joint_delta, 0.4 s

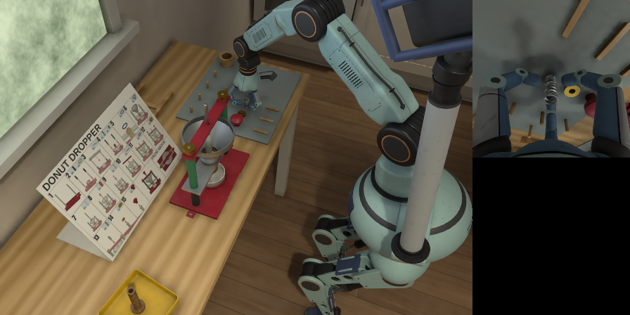R joints 25 44 86 7 42 -119, 489 -244 16, 0 1 -100, 2 100 1, 35, tips 0 -26 132, 22 13 132, -22 13 133. Torso joints 229. Base. Camera 86 862 1120, 24 -60 -77, -93 -37 0

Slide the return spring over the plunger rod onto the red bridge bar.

R500500500500500500484t500504500i495497499m505497499
